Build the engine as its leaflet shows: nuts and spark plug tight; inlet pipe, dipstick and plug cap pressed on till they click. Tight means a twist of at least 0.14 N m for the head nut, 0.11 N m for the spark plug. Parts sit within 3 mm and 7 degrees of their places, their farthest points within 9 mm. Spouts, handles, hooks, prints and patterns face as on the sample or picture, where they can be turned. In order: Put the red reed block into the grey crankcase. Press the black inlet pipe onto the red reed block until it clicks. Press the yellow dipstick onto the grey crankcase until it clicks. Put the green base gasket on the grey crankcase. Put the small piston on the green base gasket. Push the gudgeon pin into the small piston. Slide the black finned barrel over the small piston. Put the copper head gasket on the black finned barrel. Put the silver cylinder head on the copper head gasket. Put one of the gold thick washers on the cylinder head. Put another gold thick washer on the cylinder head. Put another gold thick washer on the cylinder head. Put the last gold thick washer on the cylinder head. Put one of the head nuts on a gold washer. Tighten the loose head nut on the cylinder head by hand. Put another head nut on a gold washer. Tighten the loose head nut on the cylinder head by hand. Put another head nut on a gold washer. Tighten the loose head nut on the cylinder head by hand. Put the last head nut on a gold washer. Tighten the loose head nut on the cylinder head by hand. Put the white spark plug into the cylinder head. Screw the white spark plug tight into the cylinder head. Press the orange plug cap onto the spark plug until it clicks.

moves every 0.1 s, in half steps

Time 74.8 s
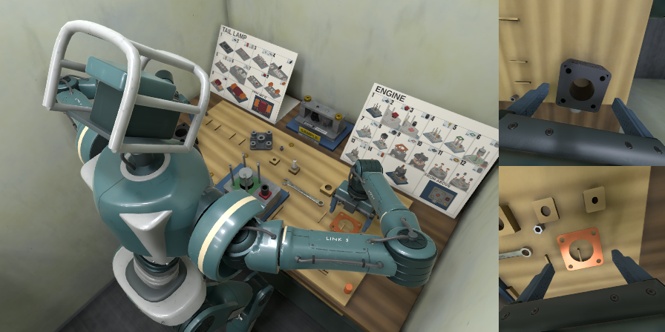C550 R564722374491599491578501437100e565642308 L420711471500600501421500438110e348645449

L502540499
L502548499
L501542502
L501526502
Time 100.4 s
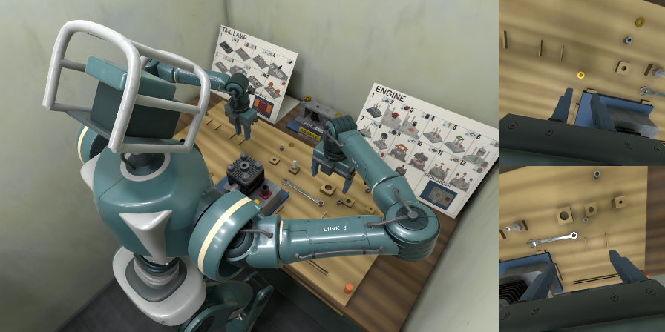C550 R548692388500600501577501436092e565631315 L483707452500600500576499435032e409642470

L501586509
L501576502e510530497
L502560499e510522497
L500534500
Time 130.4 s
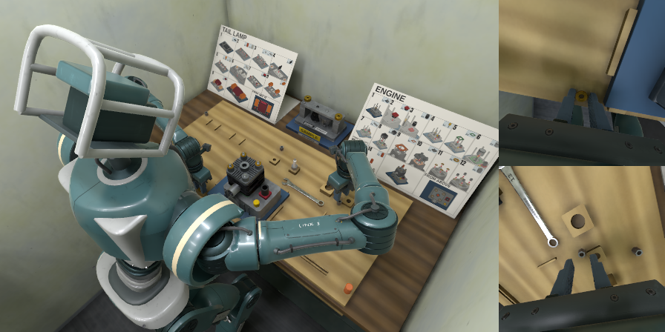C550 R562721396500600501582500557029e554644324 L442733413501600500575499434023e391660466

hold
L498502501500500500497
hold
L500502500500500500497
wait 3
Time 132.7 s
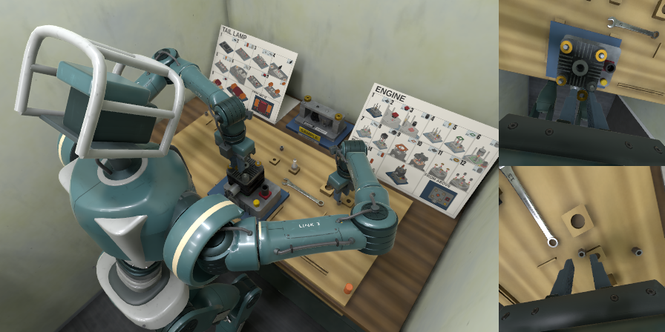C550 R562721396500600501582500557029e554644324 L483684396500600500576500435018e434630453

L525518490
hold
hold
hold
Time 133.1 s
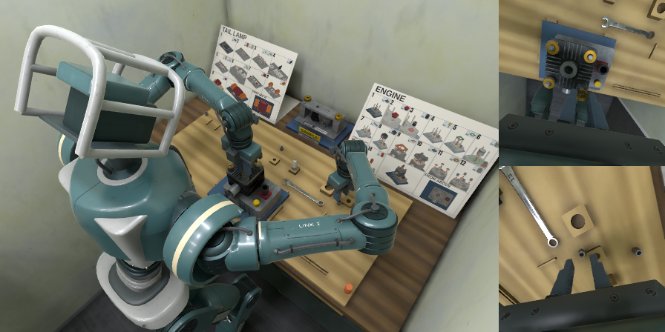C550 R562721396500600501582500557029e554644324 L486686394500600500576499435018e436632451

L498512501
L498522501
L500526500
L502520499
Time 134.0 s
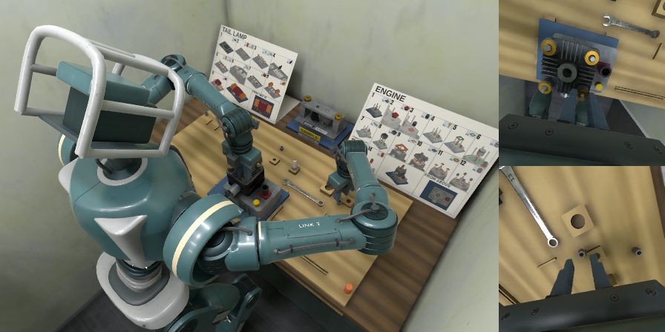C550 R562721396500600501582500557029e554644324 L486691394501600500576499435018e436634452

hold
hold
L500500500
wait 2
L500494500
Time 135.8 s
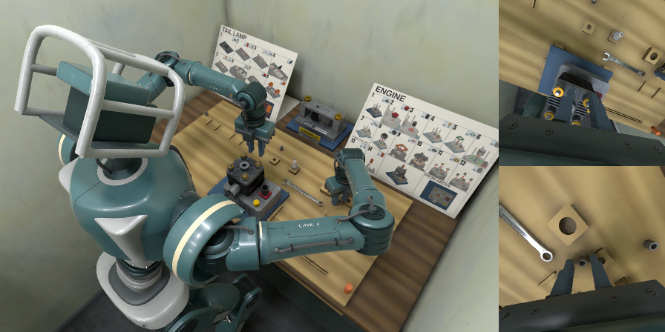C550 R562729396499600501593500537029e554648325 L497688416500600499587499451026e432634455

L555560606500480500500
L553560607502480499500
L552560606502482499500
L553562605502480499500
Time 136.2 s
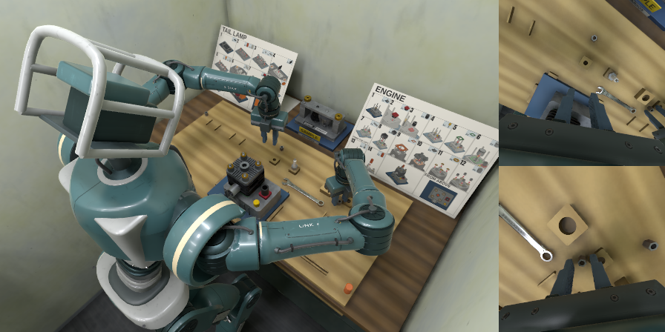C550 R562729396499600501593500537029e554648325 L508700438500600500593500464026e434641454

L553566600502478499500
L544572584502480499500
L532576565502484499500
L521572539502488499500
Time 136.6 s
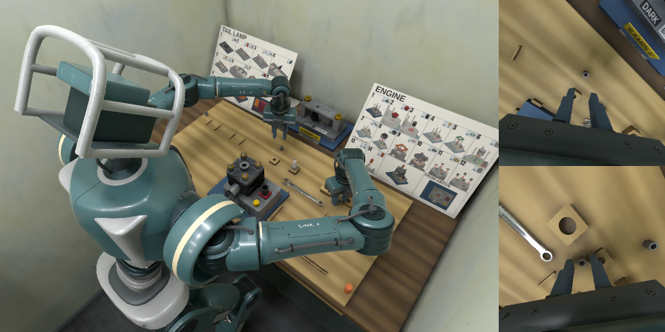C550 R562729396499600501593500537029e554648325 L516714456500600500597500478026e442650448

L512562521502490499500
L506536505
hold
hold
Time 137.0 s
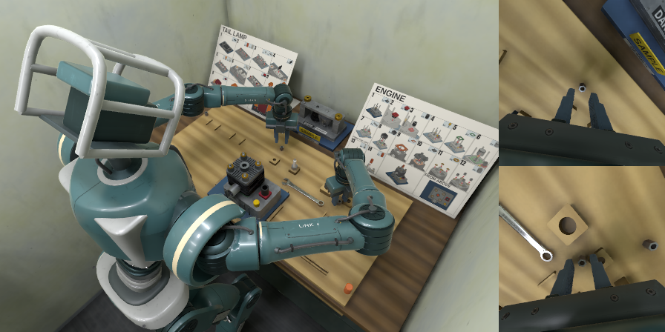C550 R562729396499600501593500537029e554648325 L518722459500600500598500482026e445654444

L502500499
hold
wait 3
R500500500499500498471 L500500500
hold
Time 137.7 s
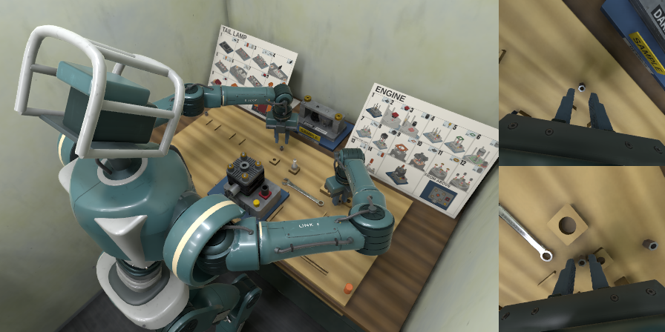C550 R562729396500600501593500537020e554648325 L518722459500600500598500482026e445654444

R500500500500500500500
hold
hold
hold
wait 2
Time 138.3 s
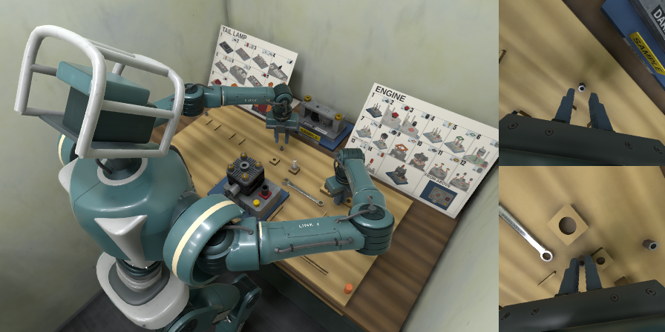C550 R562729396499600501593500537012e554648325 L518722459500600500598500482026e445654444

R498478501500490500500
R493454500500478500500
R476436505500454500500
R456436507500432500500
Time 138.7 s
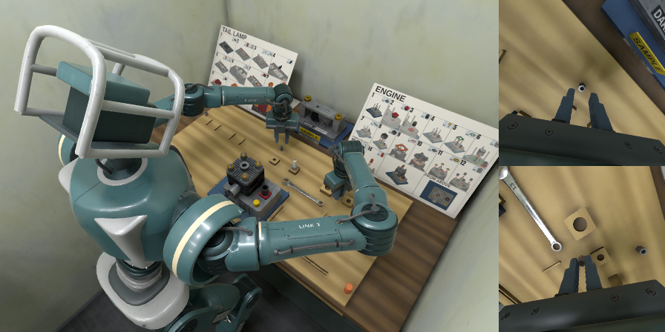C550 R558720396500600501582500557012e554645324 L518722459500600500598500482026e445654444

R441442511498412501500e499468506
R437448511498402501500
R428450513498398501500
R421448513500396500500
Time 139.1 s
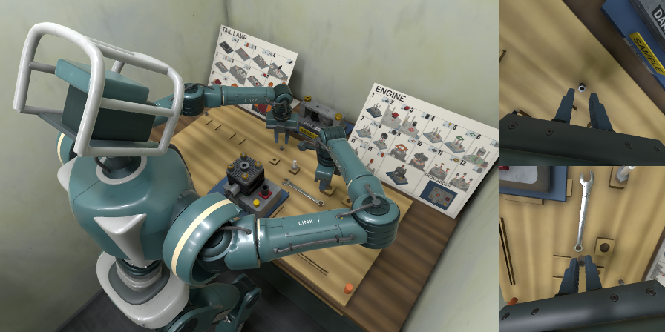C550 R544709399500600500526500597012e554639325 L518723459500600500598500482026e445654444

R417446515500396500500
R415444515498394501500e493472527
R415446515498394501500e490470534
R413444516500394500500
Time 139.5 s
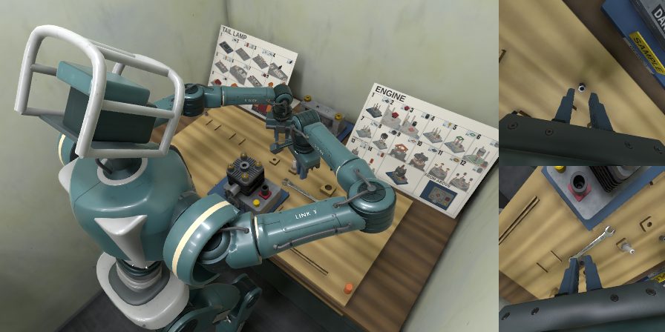C550 R527697402500600500452500588012e552634330 L518723459500600500598500482026e445655444

R413442516500394500500
R415446515498394501500
R419448514498396501500
R423454513500396500500e480476544
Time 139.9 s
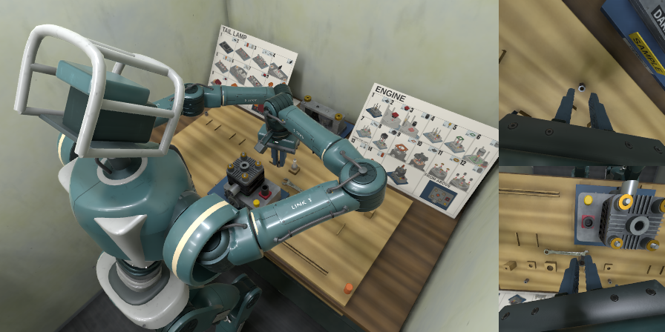C550 R509686404500600500405500531012e550629339 L518723459500600500598500482026e445654444

R432462512501396502500e479480542
R441472511501400502500
R450488509498416501500
R457502506500440500500
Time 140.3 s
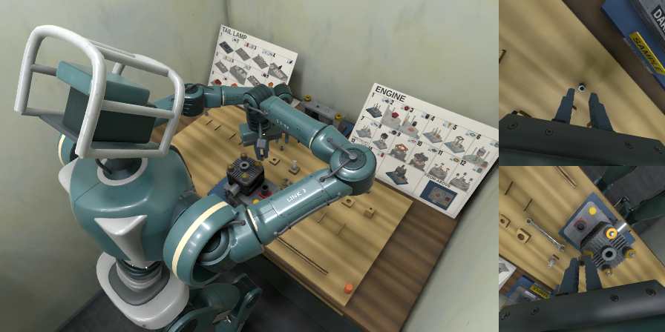C550 R497681406500600500406500467012e546627347 L518722459500600500598500482026e445654444

R474506504500468500500
hold
hold
hold
R502500499500500500500
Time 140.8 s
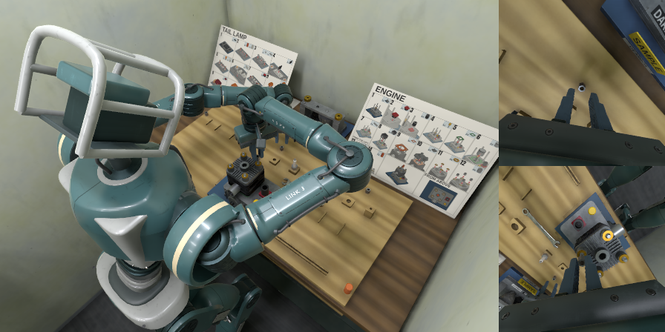C550 R495682407500600501409500459012e545628350 L518722459500600500598500482026e445654444

R500502500
R500508500
R500516500
R500518500
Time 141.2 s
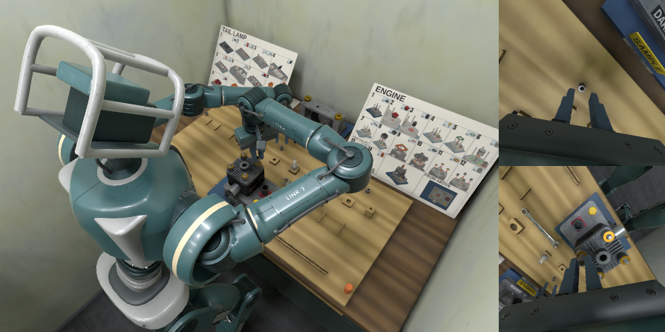C550 R495684406500600501409500459012e545628350 L518722459500600500598500482026e445654444

R500516500
R500510500
hold
hold
R500504500500548500500
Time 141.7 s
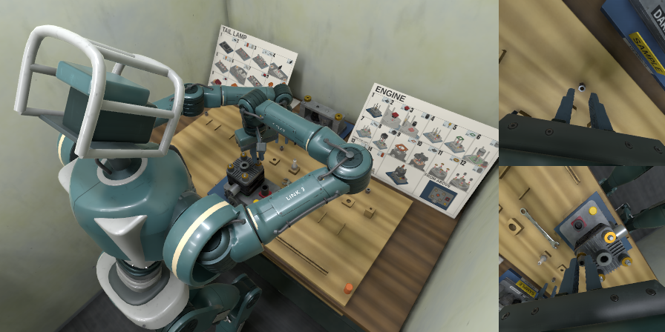C550 R495685407500600501409500459012e545629350 L518722459500600500598500482026e445654444

R500504500500598500500e499484496
R500504500500624500500
R500504500500624500500
R501504502501626502500
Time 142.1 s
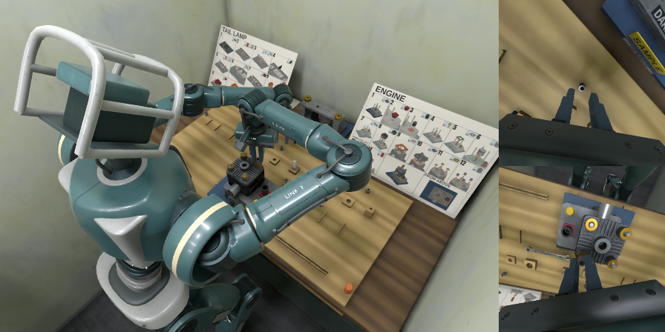C550 R495685407500600500405500533012e545626350 L518723459500600500598500482026e445654444

R503504500501626502500e498482494
R503504500500626500500
R503504500500626500500
R503504500500626500500e496482498
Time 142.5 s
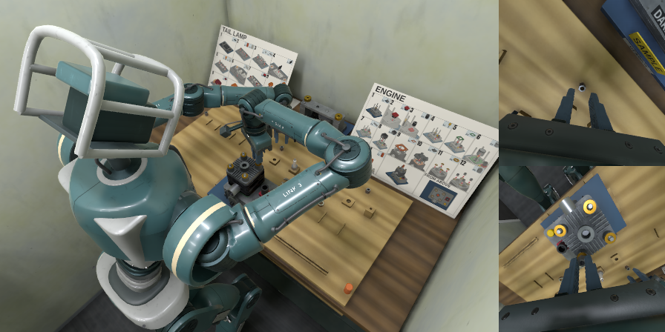C550 R495685407499600501466499594012e544623349 L518722459500600500598500482026e445654444

R504504499500624500500
R504504499500624500500
R503504498500626500500e492478499
R503504498500628500500
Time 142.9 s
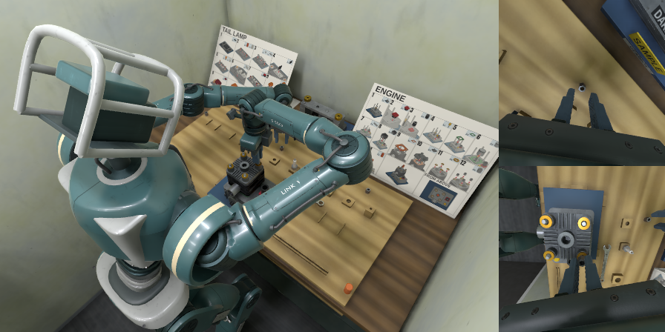C550 R495685407499600501551499586012e543619349 L518722459500600500598500482026e445654444

R503504498500626500500
R503504498500626500500e489474498
R503504498498626501500
R503504498498628501500
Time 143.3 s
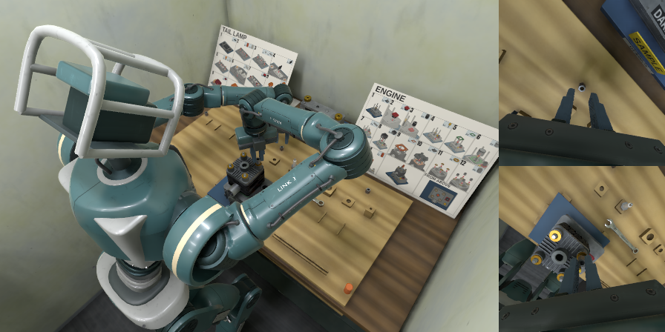C550 R495685407499600501599500514012e541614348 L518722459500600500598500482026e445654444

R503504498498624501500
R502504496497626500500e482470503
R502504496498626501500
R500504497498626501500
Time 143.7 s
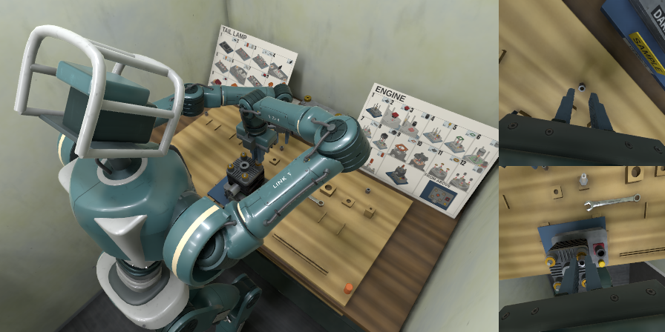C550 R495686407500600501574501433012e538608348 L518722459500600500598500482026e445654444

R502504499498626501500e478468501
R502504499498626501500
R502504499500626500500
R502502499500626500500
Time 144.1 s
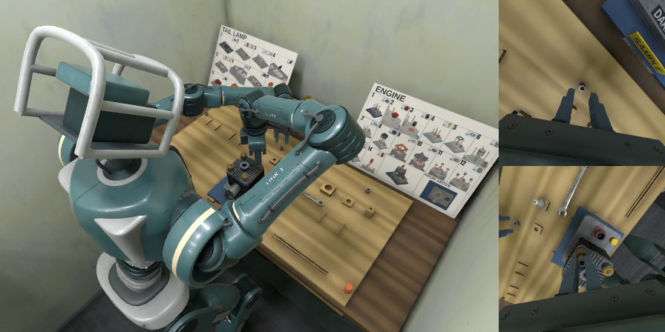C550 R495686407500600501495501400012e533602348 L518722459500600500598500482026e445655444

R502502499500618500500
R500502500500576500500
R500502500500530500500
hold
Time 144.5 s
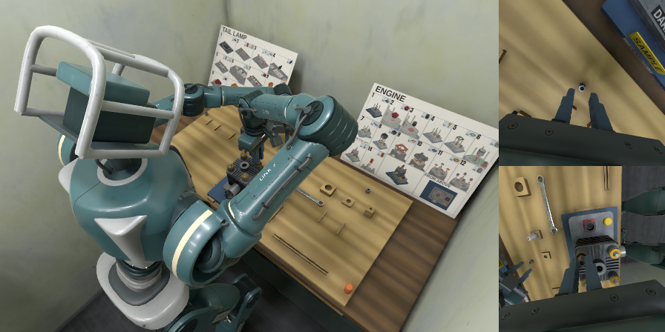C550 R495686407500600501442501418012e530597348 L518722459500600500598500482026e445655444

hold
R501504502500466500510
R501504502500430500508
R500504500500398500500
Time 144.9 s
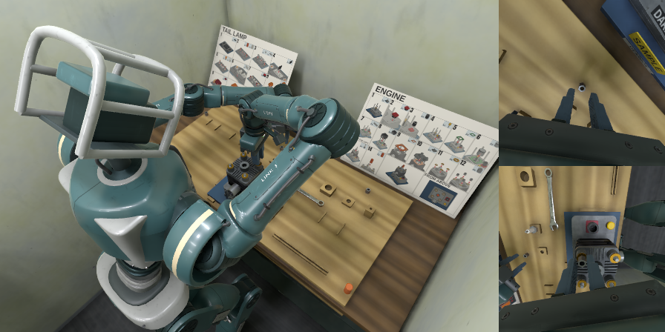C550 R495686407500600501462501407020e532600348 L518722459500600500598500482026e445655444

R500502500500384500500e524528500
R500502500500376500500
R500502500500376500500
R500502500499374498500
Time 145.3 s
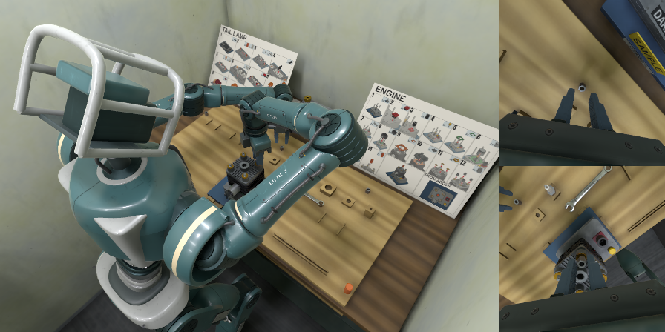C550 R495687407499600501545501411020e537606348 L518722459500600500598500482026e445654444

R500500500499374498500
R500500500500376500500e514526499
R500502500500374500500
R499502498500374500500
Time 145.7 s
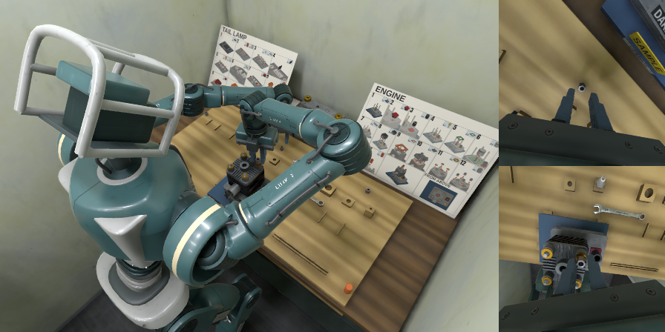C550 R496687407500600500598500479020e540612349 L518723459500600500598500482026e445654444

R500502500500374500500
R500502500500374500500e510522500
R500502500500374500500
R500502500500374500500
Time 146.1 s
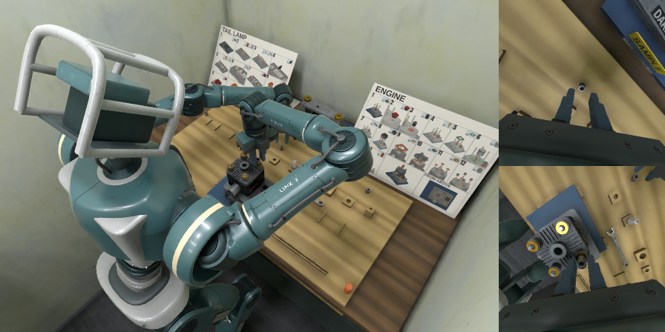C550 R495687407500600501577500563020e542618349 L518722459500600500598500482026e445654444

R500502500500372500500
R500502500500374500500e504518502
R500502500500374500500
R500502500500374500500
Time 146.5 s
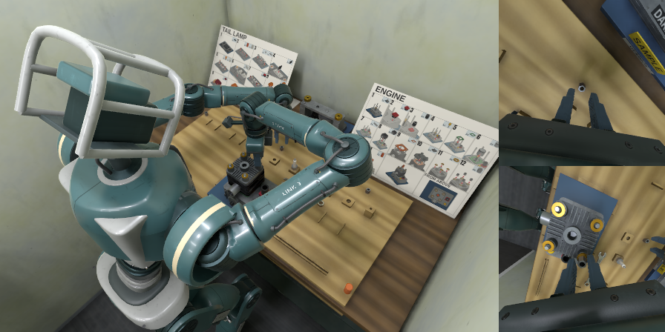C550 R495687407500600501498499600020e544622349 L518723459500600500598500482026e445655444

R500502500500374500500
R500502500500376500500e502514503
R500502500499376498500
R500502500500374500500
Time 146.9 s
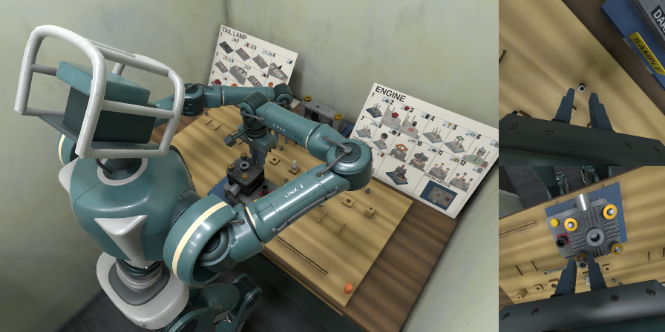C550 R496688407500600500421499562020e545626349 L518722459500600500598500482026e445654444

R500502500500380500500
R500502500500424500500
R498500501500470500500
hold
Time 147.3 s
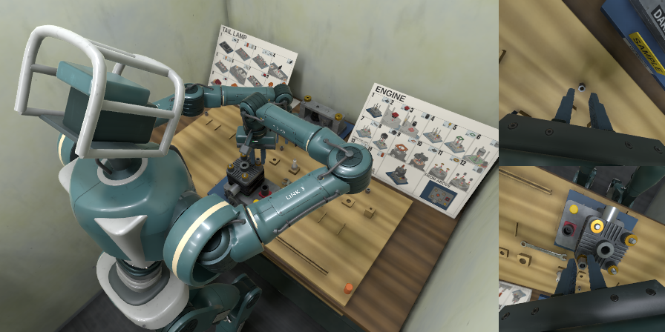C550 R495688407499600501400499510020e545629350 L518722459500600500598500482026e445654444

R500500500500500500500
R499500498500502500480
R499500498500508500500e499490498
R500500500500522500500
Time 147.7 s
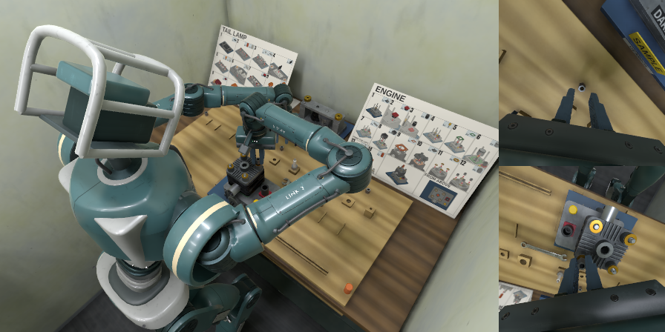C550 R495688407499600501401499513012e545628350 L518722459500600500598500482026e445654444

R502500499500558500500
R503500500500596500500
R503500500500616500500
R503500500500620500500e494480499
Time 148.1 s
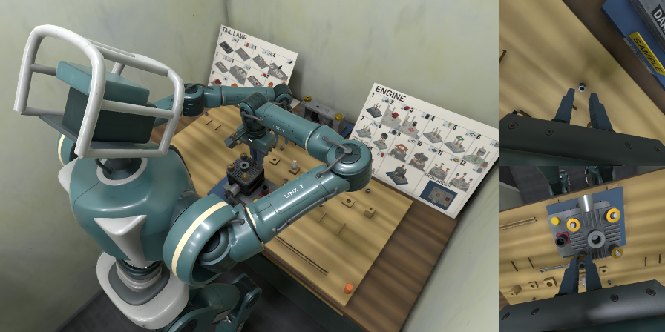C550 R495688407499600501430499572012e545627349 L518722459500600500598500482026e445654444

R503500500500622500500
R503500500500624500500
R503500500500622500500
R504500499500620500500e493478497
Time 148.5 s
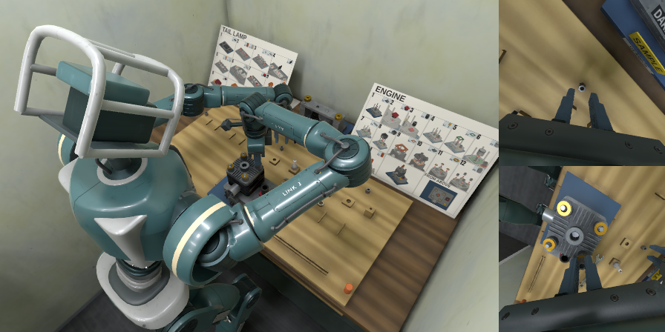C550 R495688407500600501509499600012e544623349 L518722459500600500598500482026e445654444

R503500498500622500500
R503500498500622500500
R503500498500622500500
R503500498500622500500e493476497
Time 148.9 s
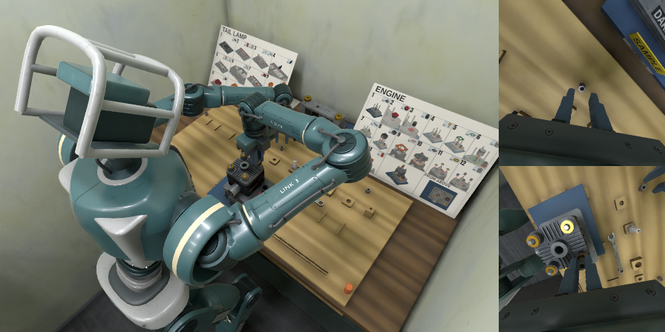C550 R495688407500600501582500558012e542619349 L518722459500600500598500482026e445654444

R503500498500620500500
R503500498500620500500
R503500498500622500500e489476498
R503500498500622500500
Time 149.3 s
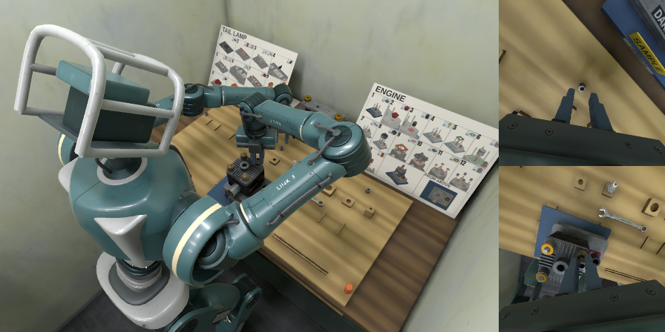C550 R495688407500600501597501475012e540614349 L518723459500600500598500482026e445654444

R503500498500622500500
R502500499500620500500e486470498
R502498499500620500500
R502498499500620500500
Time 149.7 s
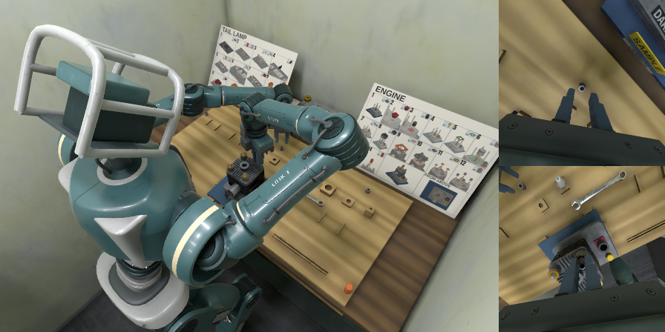C550 R495688407500600500545501410012e537608349 L518722459500600500598500482026e445654444

R502498499500622500500
R502498499500620500500e477466499
R502498499500620500500
R502498499500614500500
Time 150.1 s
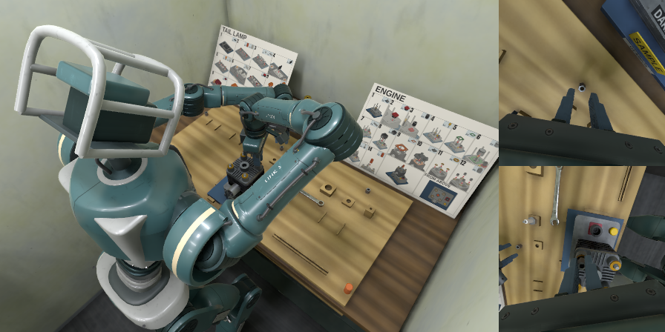C550 R495688407500600500461500408012e533602349 L518723459500600500598500482026e445654444

R500498500502574499500
R501498502502528499500
hold
hold
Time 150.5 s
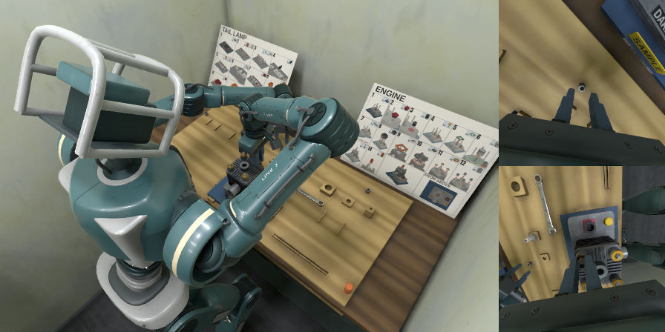C550 R495688407500600500442500418012e531600349 L518722459500600500598500482026e445654444

R501498502500466500510
R500498500500430500508
R500500500500400500500
R499502498500384500500
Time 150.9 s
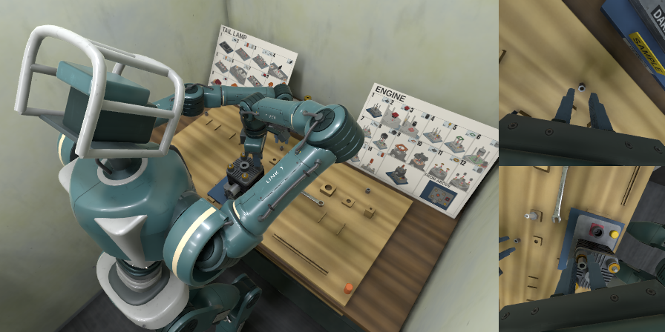C550 R495688407500600500491500400020e534603349 L518722459500600500598500482026e445654444

R500502500500376500500
R502500499500374500500e518526497
R500500500500376500500
R499500498500376500500
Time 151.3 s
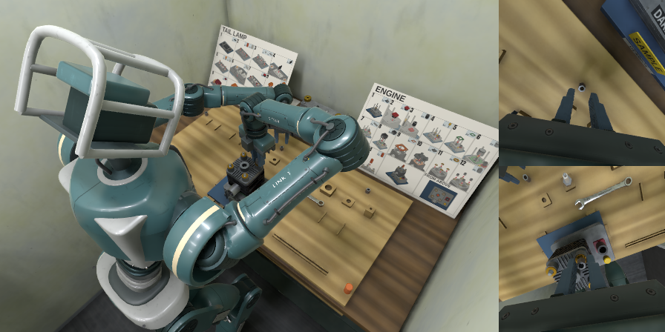C550 R495688407500600500572501431020e538609349 L518722459500600500598500482026e445654444

R500500500500374500500
R500500500500374500500
R500502500500374500500e510522500
R500502500500374500500
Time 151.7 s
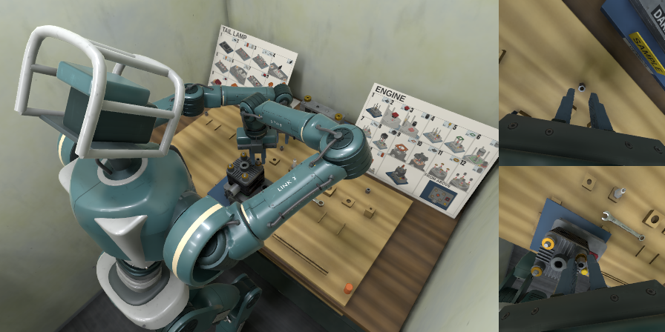C550 R496688407500600500599500513020e541615349 L518723459500600500598500482026e445654444

R500500500500374500500
R500500500500374500500
R500500500500374500500e507516500
R500500500500374500500
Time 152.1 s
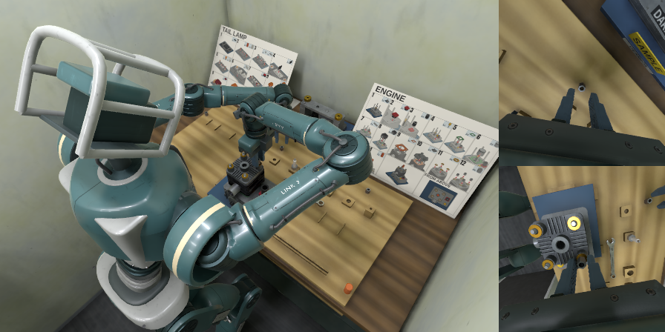C550 R496688407500600500552500585020e543620349 L518722459500600500598500482026e445654444

R500500500500374500500
R500502500500374500500
R500500500500374500500e504514502
R500500500500374500500
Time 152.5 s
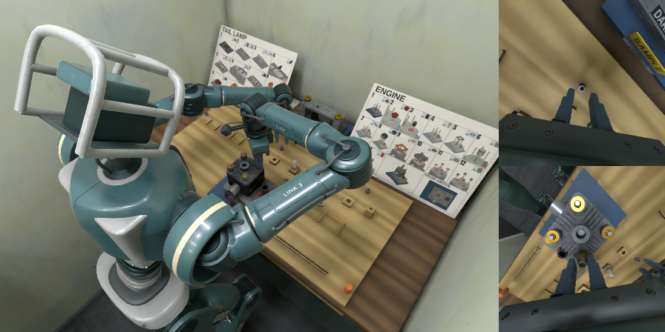C550 R496688407500600500465499594020e544624349 L518722459500600500598500482026e445654444

R500500500500374500500
R500502500500374500500
R500500500500374500500e501512502
R499500498500382500500
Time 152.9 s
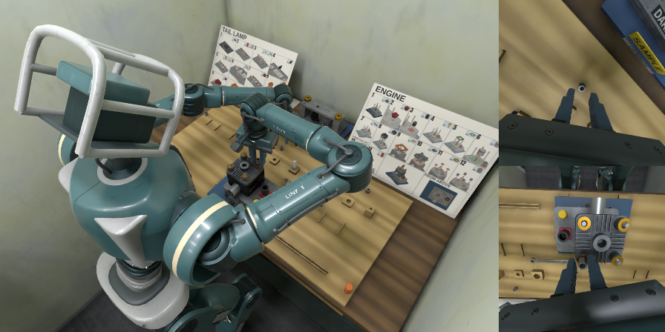C550 R496688407499600501405499532020e545628349 L518723459500600500598500482026e445654444

R500498500500424500500
R500500500500470500500
hold
hold
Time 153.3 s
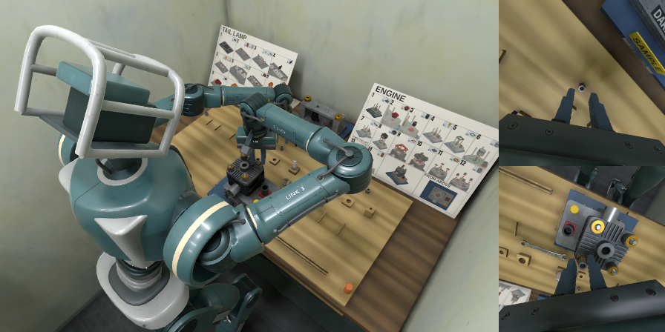C550 R496688407499600501400499509020e545629349 L518722459500600500598500482026e445654444

R500500500500510500480
R500500500500524500500
R500500500500560500500
R503500500500596500500
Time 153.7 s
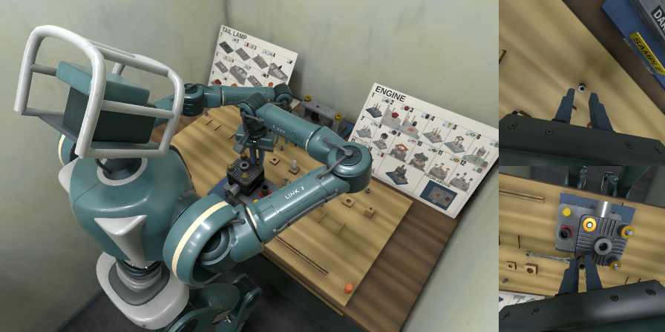C550 R495688407499600501407499538012e545628350 L518722459500600500598500482026e445654444

R503500500500616500500e496480498
R503500500500620500500
R503500500500622500500
R503500500500622500500
